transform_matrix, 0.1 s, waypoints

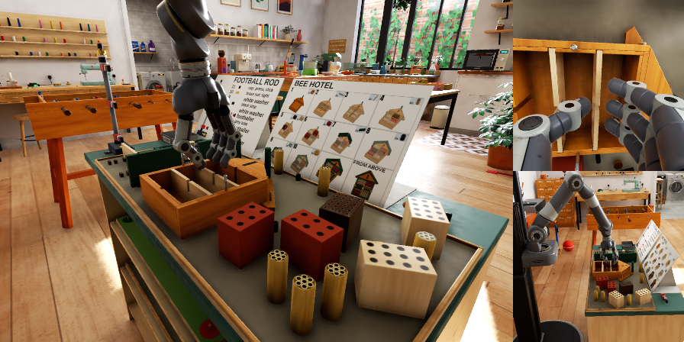R 536 160 112, 11 1 -99, 99 -11 11, 19, tips 0 -22 176, 30 20 178, 0 20 178, -30 20 178. Camera 186 -328 309, 67 65 -36, 69 -72 0
matrix: 0.112 0.987 0.112 0.536 0.993 -0.114 0.012 0.160 0.025 0.110 -0.994 0.112; gripper: 0.019; thumb: 0.000 -0.022 0.176; index: 0.030 0.020 0.178; middle: 0.000 0.020 0.178; ring: -0.030 0.020 0.178

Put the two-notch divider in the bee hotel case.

matrix: 0.111 0.988 0.110 0.531 0.994 -0.113 0.011 0.205 0.023 0.108 -0.994 0.147; gripper: 0.020; thumb: 0.000 -0.023 0.176; index: 0.030 0.021 0.178; middle: 0.000 0.021 0.178; ring: -0.030 0.021 0.178
